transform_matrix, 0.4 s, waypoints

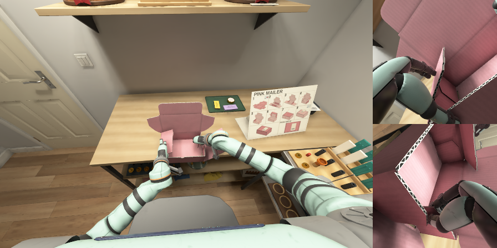R 456 -102 48, 44 -14 -89, 30 95 1, 0, tips 11 33 103, 18 43 105, 4 43 103. L 391 88 90, 48 6 -88, -87 -10 -48, 81, tips 13 10 103, 18 -82 106, 4 -89 105. Base. Head -4 49. Camera 71 -4 677, 64 -4 -76, -6 -100 0
right matrix: -0.844 0.304 0.443 0.456 0.272 0.953 -0.136 -0.102 -0.463 0.006 -0.886 0.048; gripper: 0.000; thumb: 0.011 0.033 0.103; index: 0.018 0.043 0.105; middle: 0.004 0.043 0.103
left matrix: 0.116 -0.871 0.477 0.391 -0.993 -0.097 0.063 0.088 -0.008 -0.481 -0.876 0.090; gripper: 0.081; thumb: 0.013 0.010 0.103; index: 0.018 -0.082 0.106; middle: 0.004 -0.089 0.105
base: 0.000 0.000 0.000
head: -0.062 0.862

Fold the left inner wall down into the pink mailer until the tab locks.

right matrix: -0.850 0.302 0.432 0.455 0.270 0.953 -0.137 -0.103 -0.453 0.000 -0.892 0.039; thumb: 0.017 0.059 0.090; index: 0.016 0.025 0.096; middle: 0.004 0.037 0.100
left matrix: 0.109 -0.874 0.473 0.396 -0.994 -0.092 0.061 0.087 -0.010 -0.477 -0.879 0.087; gripper: 0.065; thumb: 0.014 0.004 0.104; index: 0.020 -0.074 0.108
head: -0.060 0.862
